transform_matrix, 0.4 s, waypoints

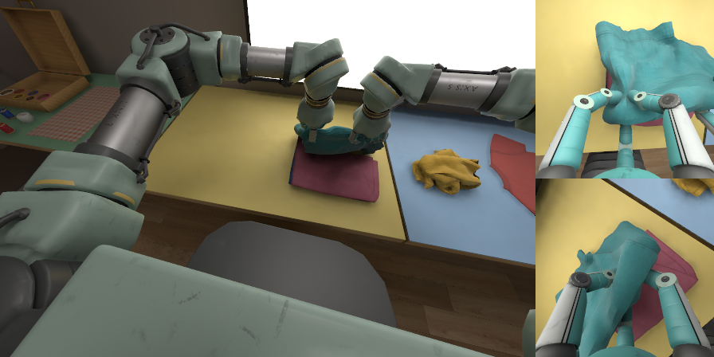R 595 -168 150, 41 -20 -89, -91 -14 -39, 7, tips 0 -13 144, 10 6 143, -7 6 143. L 571 -9 163, 37 -6 -93, 50 -83 26, 8, tips 0 12 143, 9 -6 143, -12 -5 143. Base. Camera 98 17 542, 56 14 -81, 24 -97 0
right matrix: 0.045 -0.911 0.410 0.595 -0.970 -0.138 -0.202 -0.168 0.240 -0.389 -0.890 0.150; gripper: 0.007; thumb: 0.000 -0.013 0.144; index: 0.010 0.006 0.143; middle: -0.007 0.006 0.143
left matrix: 0.781 0.501 0.374 0.571 0.560 -0.826 -0.062 -0.009 0.278 0.258 -0.925 0.163; gripper: 0.008; thumb: 0.000 0.012 0.143; index: 0.009 -0.006 0.143; middle: -0.012 -0.005 0.143
base: 0.000 0.000 0.000

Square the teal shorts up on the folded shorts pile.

right matrix: 0.044 -0.911 0.409 0.545 -0.976 -0.127 -0.178 -0.146 0.214 -0.391 -0.895 0.110; gripper: 0.015; thumb: 0.000 0.009 0.130; index: -0.016 -0.009 0.122; middle: 0.016 -0.010 0.123
left matrix: 0.782 0.501 0.371 0.515 0.559 -0.827 -0.061 0.014 0.276 0.256 -0.926 0.116; gripper: 0.012; thumb: 0.000 -0.007 0.131; index: -0.016 0.009 0.124; middle: 0.014 0.008 0.124
base: 0.000 0.000 -0.001
